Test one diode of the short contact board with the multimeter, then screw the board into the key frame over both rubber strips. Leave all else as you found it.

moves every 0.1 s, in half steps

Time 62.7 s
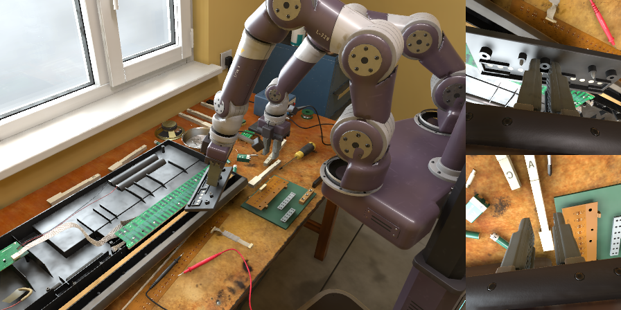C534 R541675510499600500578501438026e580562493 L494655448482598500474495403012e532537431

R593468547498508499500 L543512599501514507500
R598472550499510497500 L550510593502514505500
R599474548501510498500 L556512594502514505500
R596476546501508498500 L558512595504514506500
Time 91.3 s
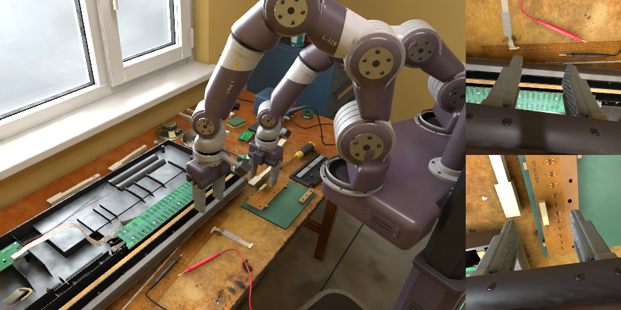C534 R531684484500600500580500439053e572570477 L492652420500600500433500426051e527535415

R504512500500500500471
R504514500
R504516500
R504518500
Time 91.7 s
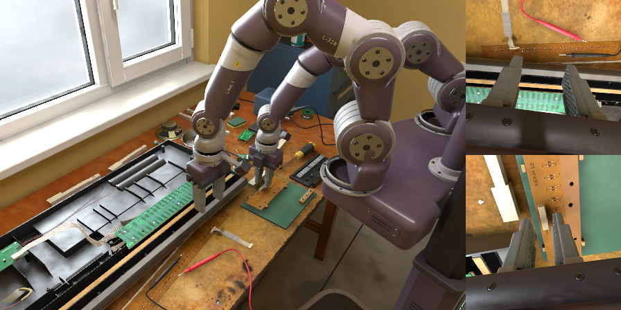C534 R532687484500600500580500439024e572573477 L492652421500600500433500426051e527535415

R504518500
R504516502
R502514501
R502510501
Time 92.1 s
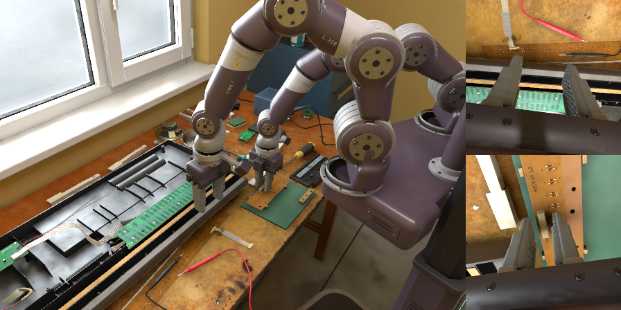C534 R532691484500600500580500439024e571576477 L492652421500600500433500426051e527535415

R503506499
hold
hold
R503498499499500502476
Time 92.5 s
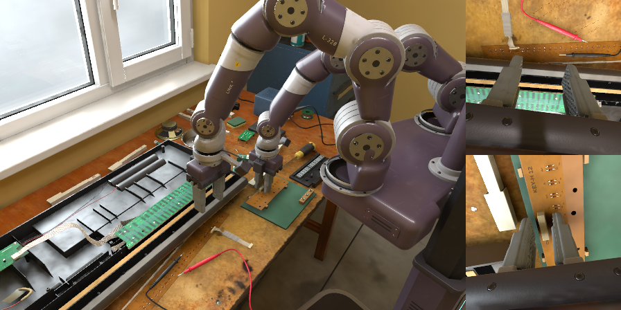C534 R532692484500600500580500439024e571577477 L492652421500600500433500426051e527535415

hold
hold
hold
hold
R503494499
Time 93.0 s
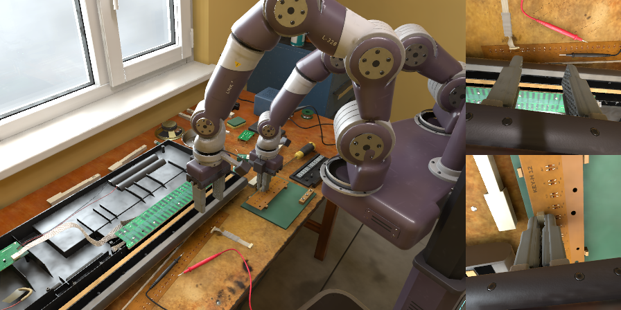C534 R532692484500600500580500439007e571576477 L492652421500600500433500426051e527535415

R503490499
R502484501
R502480501
R502480501
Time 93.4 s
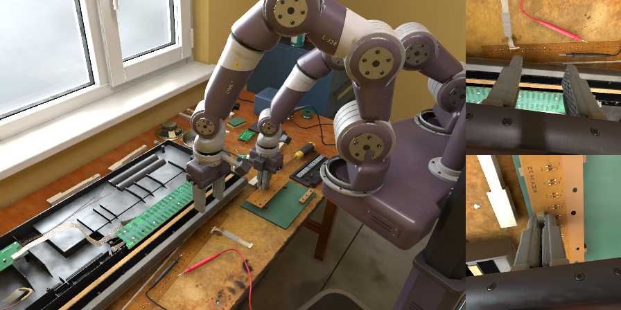C534 R532689484500600500580500439007e571574477 L492652421500600500433500426051e527535415

R503484499
hold
hold
hold
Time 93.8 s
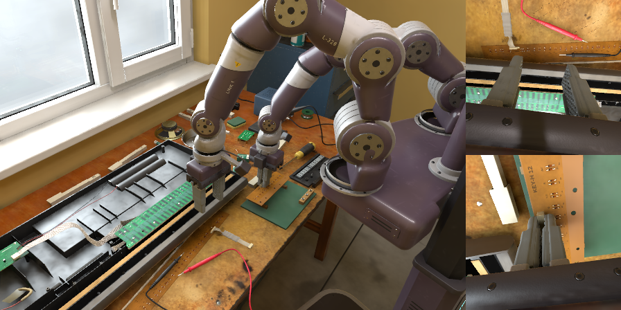C534 R532687484500600500580500439007e572573477 L492652421500600500433500426051e527535415

R511490509
R523482522
R543478542500502500500
R560478556501504498500
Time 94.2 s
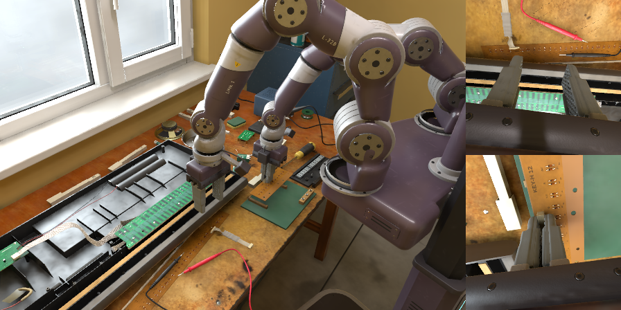C534 R536685488499600500579500439007e574569480 L492652420500600500433500426051e527535415

R570484567501504498500
R575492572501504498500
R580496576501506498500
R583498578
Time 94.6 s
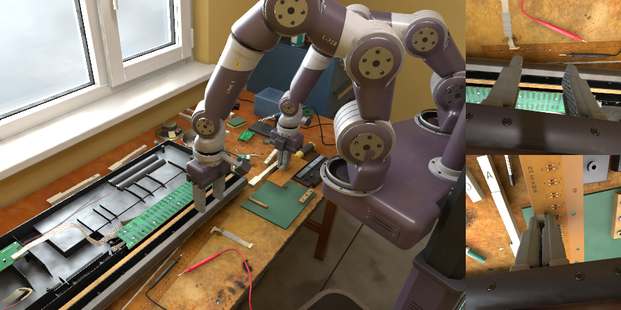C534 R551683503500600499577500437007e581563491 L492652421500600500433500426051e527535415

R580500579503504499500
R578504575503506499500
R567508564
R554512551500502500500
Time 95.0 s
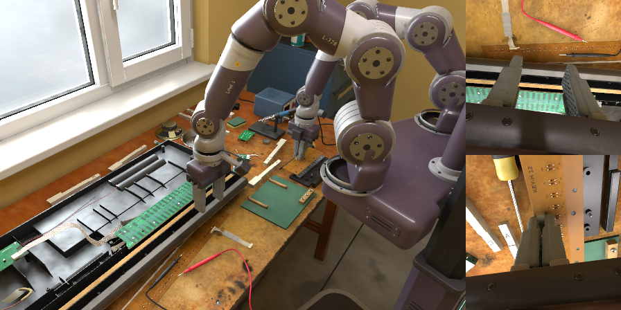C534 R566684518500600500575500434007e589562503 L492652421500600500433500426051e527535415

R535514534
R518512517
R508508506
R504506502
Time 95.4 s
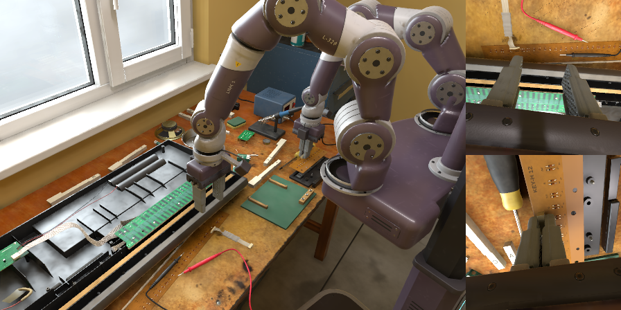C534 R571686523500600500575500434007e591564507 L492652421500600500433500426051e527535415

R503504499
R503502499
hold
hold
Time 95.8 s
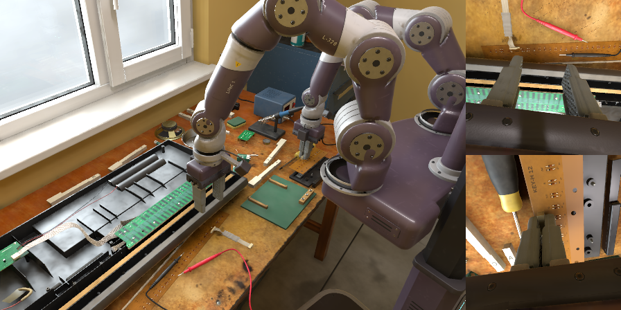C534 R571687523500600500575500434007e591565507 L492652421500600500433500426051e527535415

hold
R504498495
R508500493
R514500489
R518502484
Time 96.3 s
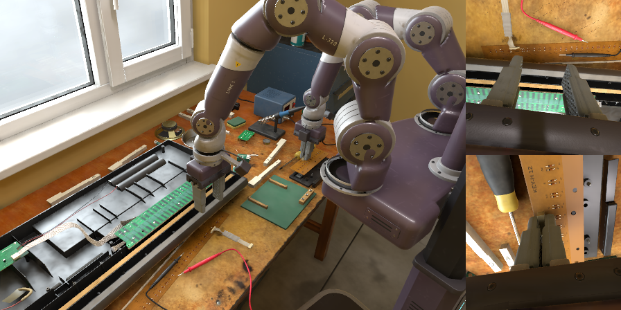C534 R572687522500600500575500434007e591564507 L492652421500600500433500426051e527535415

R520502485
R517504488
R510506492
R506508496
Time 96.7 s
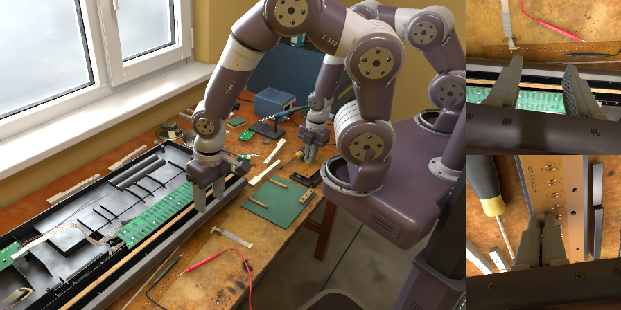C534 R575688519500600500575500434007e591564506 L492652421500600500433500426051e527535415

R503506499
R502506501
R500506500
R503506499
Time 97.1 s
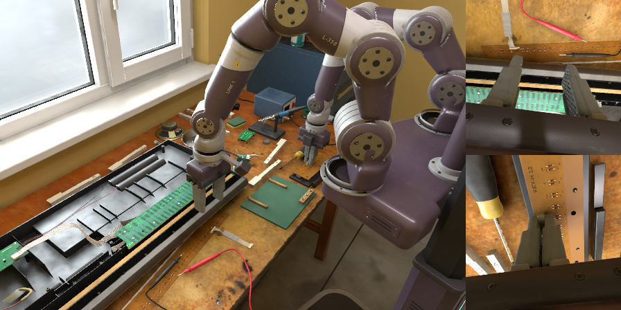C534 R575690519500600500575500434007e591566507 L492652421500600500433500426051e527535415

R503506499
hold
hold
hold
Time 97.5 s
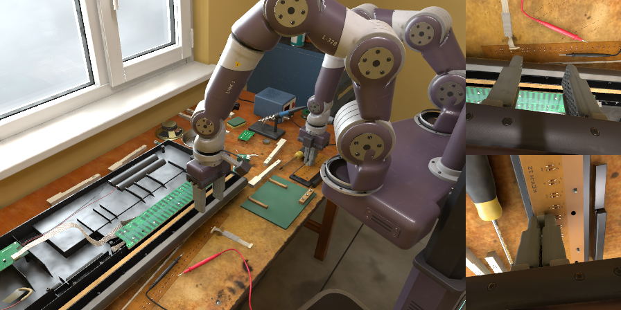C534 R575691519500600500575500434007e591567507 L492652421500600500433500426051e527535415

R502500501500500500517
hold
hold
hold
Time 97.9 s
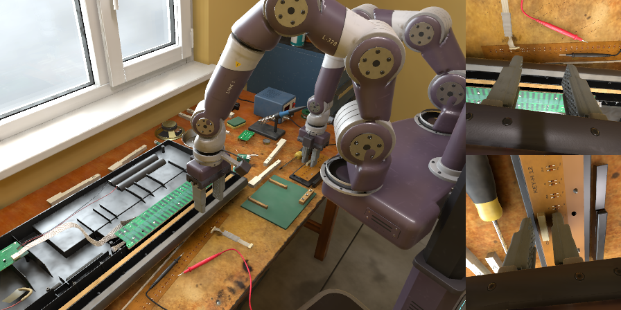C534 R575691519500600500575500434024e591567507 L492652421500600500433500426051e527535415

R501494498
R501488498
R500478491
R499468478
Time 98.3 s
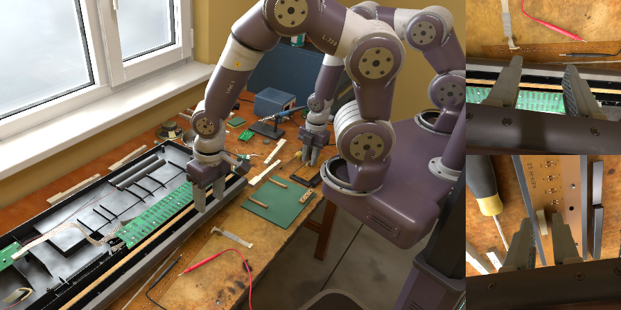C534 R575688518500600500575500434024e591565506 L492652421500600500433500426051e527535415

R494466455500498500500
R490472431500496500500
R486482415500496500495
R484492405500496500500
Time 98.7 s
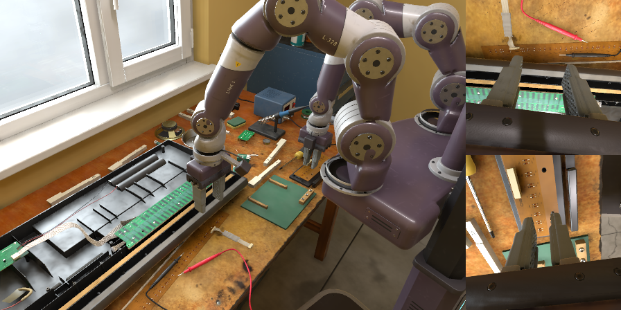C534 R572683503500600501577501436019e589559496 L492652420500600500433500426051e527535415

R483498402500494500500
R484500400
R485504412498496499500
R491506432
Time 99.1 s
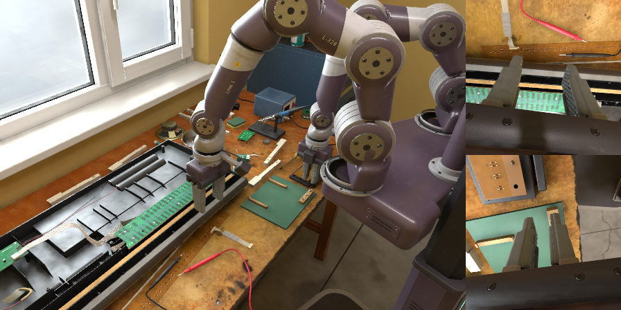C534 R568684485500600501579500438019e584558481 L492652420500600500433500426051e527535415

R495506458
R497506477
R501506489
R502506496
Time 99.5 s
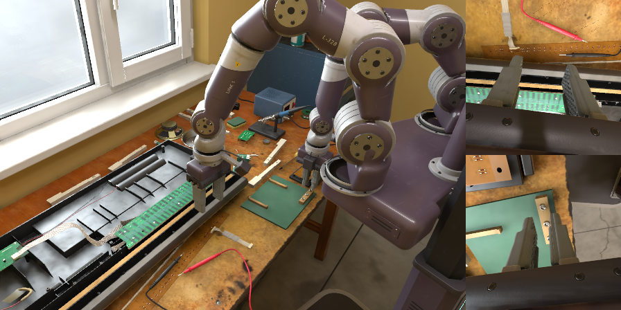C534 R568685480500600500579500438019e582559477 L492652421500600500433500426051e527535415

hold
hold
R502500501
hold
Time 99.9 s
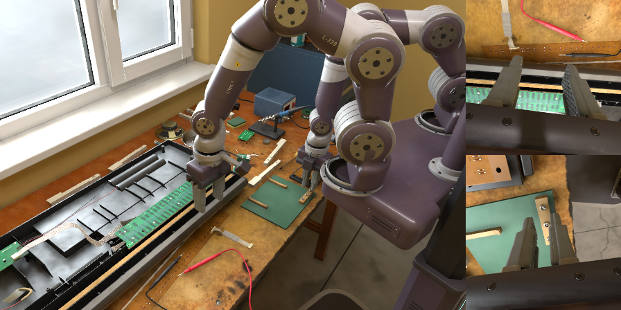C534 R568686480500600500579500438019e582560477 L492652421500600500433500426051e527535415

hold
hold
R504502500500498500496
R505504503
R508510506
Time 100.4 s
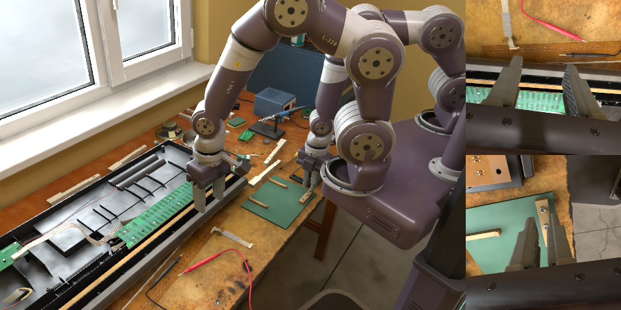C534 R568687481500600500579500439015e582561477 L492652420500600500433500426051e527535415

R512516508500498500500
R510518507
R506516505
R504514502
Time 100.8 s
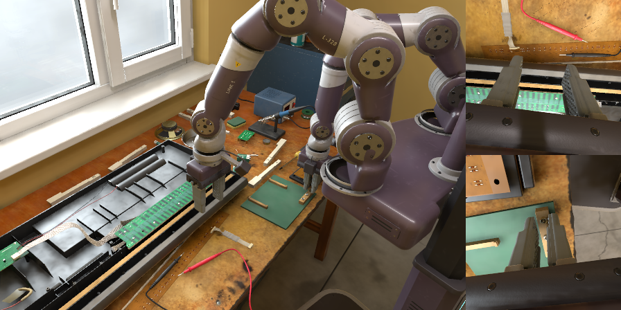C534 R569690482501600500580499440015e581564479 L492652421500600500433500426051e527535415

R503512499
R503508499
R502504501
R502500501
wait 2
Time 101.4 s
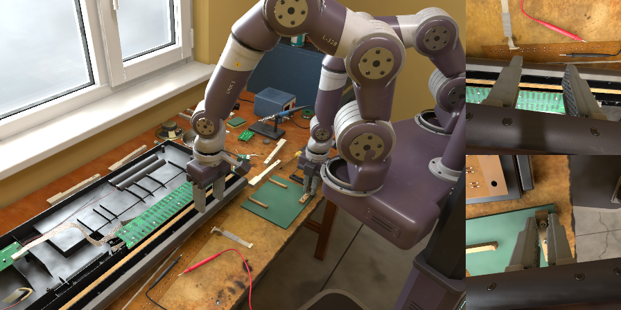C534 R569692482500600500580500440015e580566479 L492652420500600500433500426051e527535415

R502500501499500502496
hold
R503500499500500500497
hold
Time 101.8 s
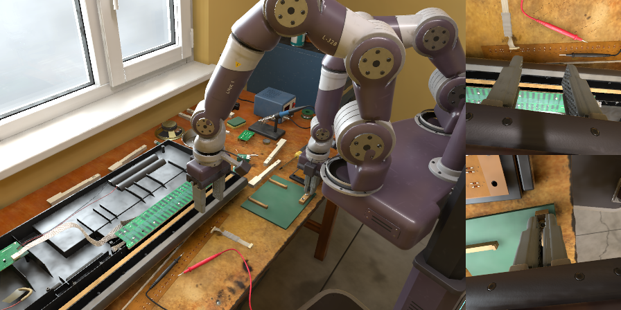C534 R569692482500600500580500440008e580566479 L492652421500600500433500426051e527535415

hold
R502498501
R502496501500500500497
R503490499500500500506
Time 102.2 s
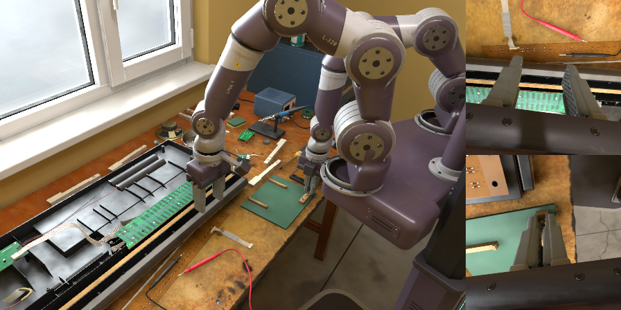C534 R569692482500600500580500440008e580566479 L492652421500600500433500426051e527535415

R503484499
R503480499
R502480501
R502482501
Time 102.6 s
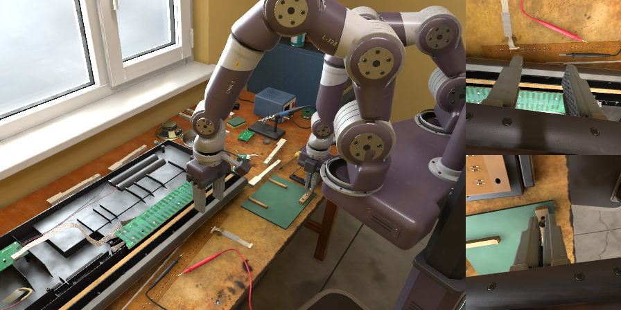C534 R569688482500600500580500440008e581562479 L492652421500600500433500426051e527535415

R502486501
hold
hold
hold
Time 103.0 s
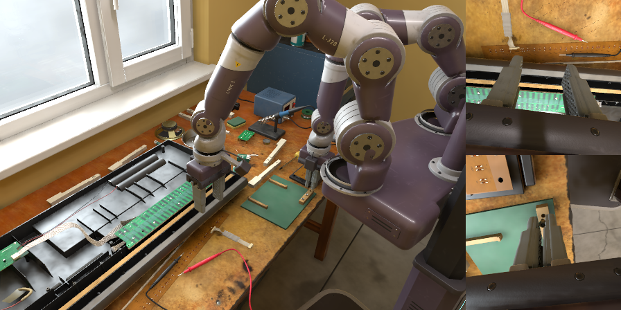C534 R569687482500600500580500440008e582561479 L492652421500600500433500426051e527535415

R502492510
R501488522500504500500
R500486544500508500500
R499490559500510500500
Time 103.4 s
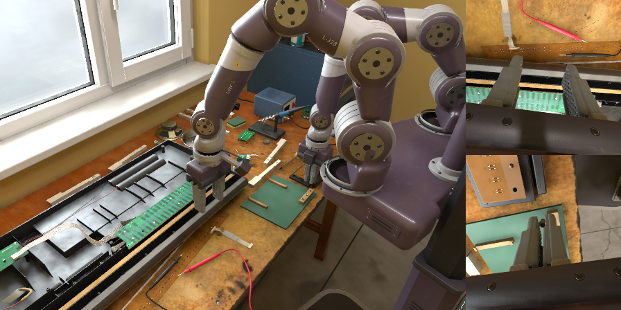C534 R569685488500600500578500437008e583559482 L492652420500600500433500426051e527535415

R500500562500510500500
R501512551502506501500
R501516531502504501500
R500514513
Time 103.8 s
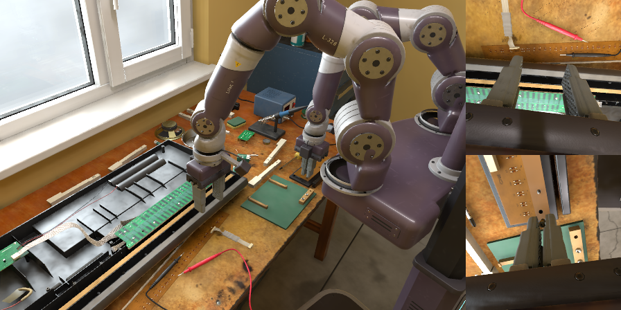C534 R569687497500600500575500434008e584561490 L492652421500600500433500426051e527535415

R501508503
R502506501
hold
hold
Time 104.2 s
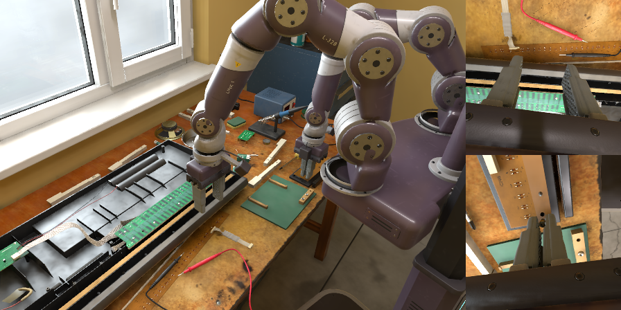C534 R569688498500600500575500433008e584563491 L492652421500600500433500426051e527535415

R503500499
hold
hold
hold
R505498503
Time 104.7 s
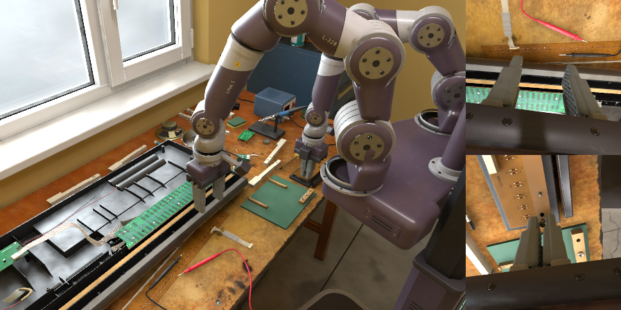C534 R569689498500600500575500433008e583563491 L492652421500600500433500426051e527535415

R507500503
R507502503
R505504503
R504506502
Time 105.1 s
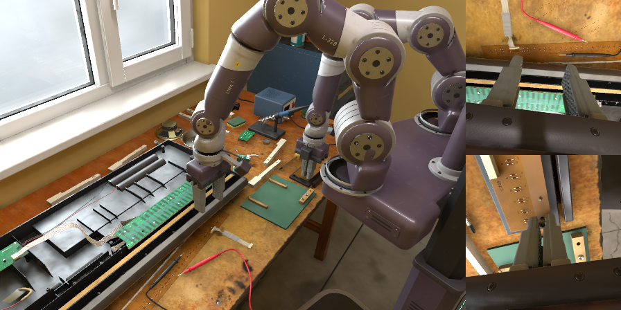C534 R570689498500600500575500434008e584564491 L492652421500600500433500426051e527535415

R502506501
R504504502
hold
R504500502
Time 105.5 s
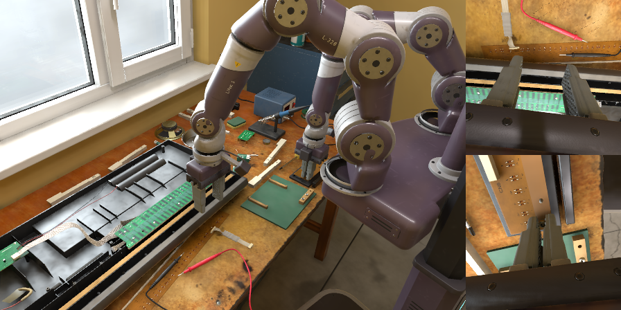C534 R570690499500600500575500433008e583565492 L492652421500600500433500426051e527535415

R500500500
hold
R502500496
R503500495
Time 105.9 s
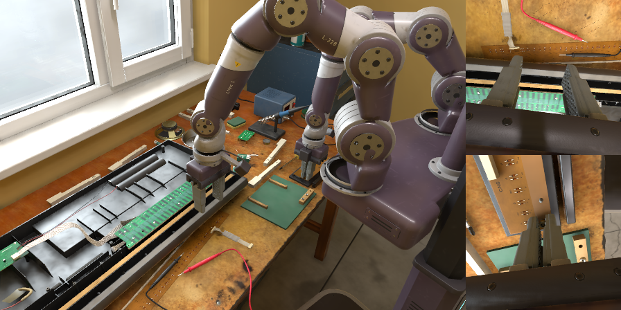C534 R569691498500600500575500433008e583565492 L492652421500600500433500426051e527535415

R504500495
R505500498
R506500501
R504500502
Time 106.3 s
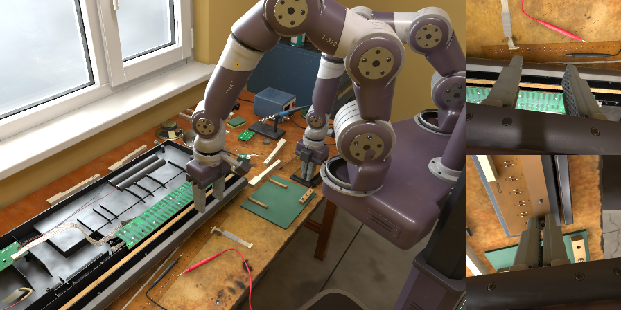C534 R570691498500600500575500434008e583565492 L492652421500600500433500426051e527535415

R501500503
hold
hold
R502500501500500500515
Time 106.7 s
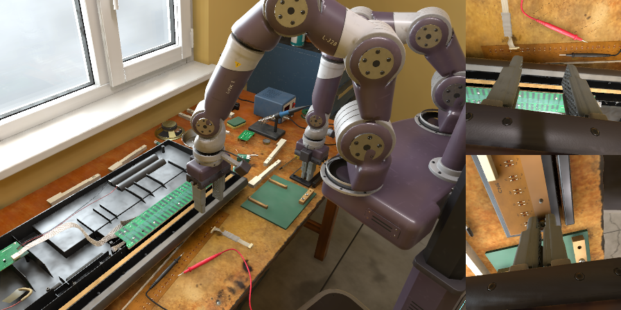C534 R570691498500600500575500433009e583565492 L492652420500600500433500426051e527535415

R502500501500500500509
hold
R503498499499500502496
hold
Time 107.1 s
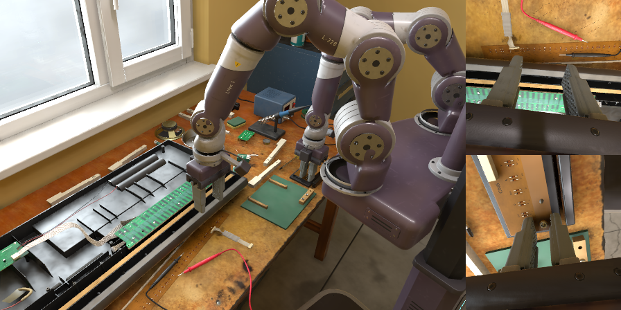C534 R570691498500600500575500433019e583566492 L492652421500600500433500426051e527535415

R503492499
R501482494
R497470479500498500500
R491464458500494500500
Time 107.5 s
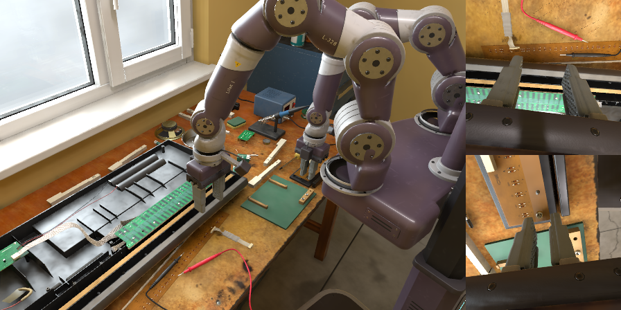C534 R569687496500600500575500434019e584562490 L492652421500600500433500426051e527535415

R487470432500492500497
R483482417500490500500
R481492417500492500500
R484500429500494500503
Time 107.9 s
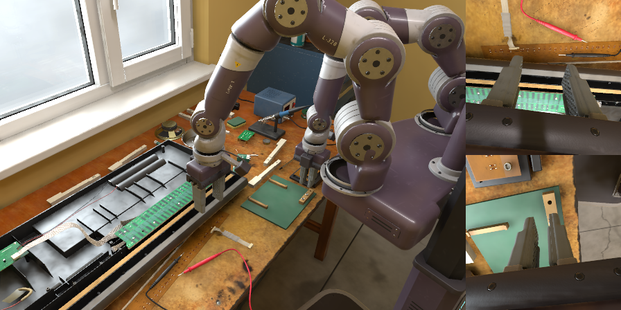C534 R565684479500600501579501439016e582559477 L492652420500600500433500426051e527535415

R491506452
R497508472498498499500
R501506489
R502504496
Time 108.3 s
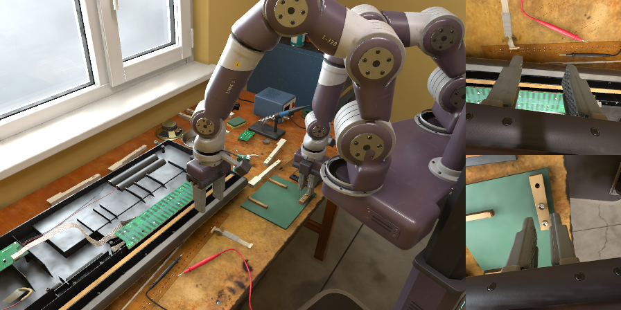C534 R564685474501600500580500440019e580560472 L492652421500600500433500426051e527535415

R501504498
hold
R502500501
hold
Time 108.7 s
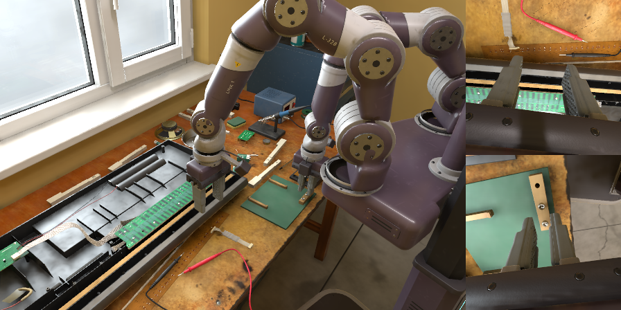C534 R564686474500600500580500440019e580561472 L492652420500600500433500426051e527535415

hold
hold
R504502502499498502496
R505504503
R510510507500500500500
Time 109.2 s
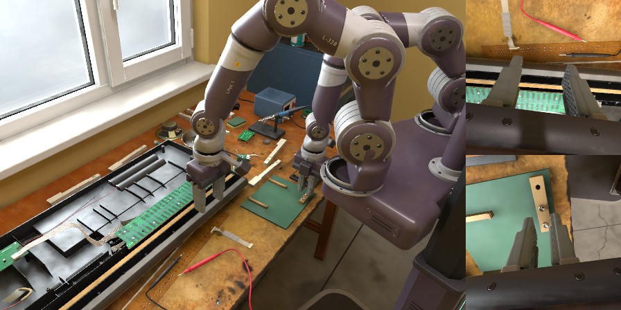C534 R564686475500600500580500441019e580561473 L492652420500600500433500426051e527535415

R511516509
R508518510
R506516507
R505514504
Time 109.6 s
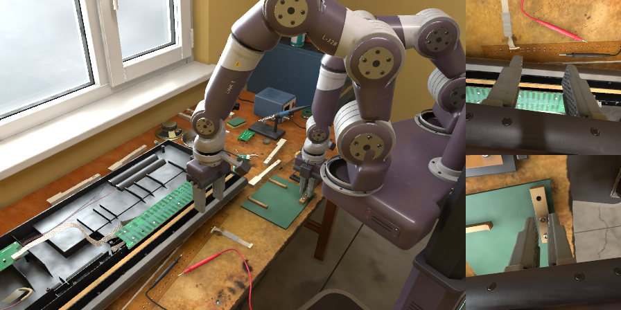C534 R565690477500600500580500440015e579564474 L492652421500600500433500426051e527535415

R504510502
R503508499
hold
hold
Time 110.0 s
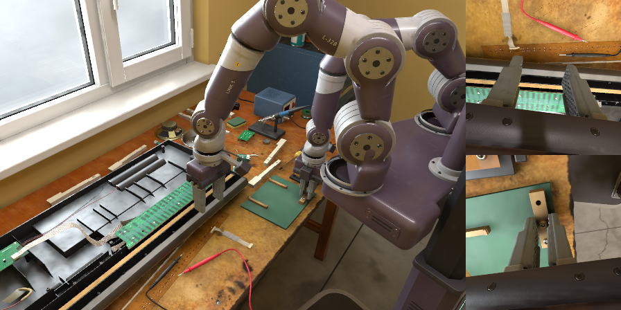C534 R566692477500600500580500440015e578566474 L492652421500600500433500426051e527535415

R502500501
R502500501500500500496
hold
hold
R503500499499500502497
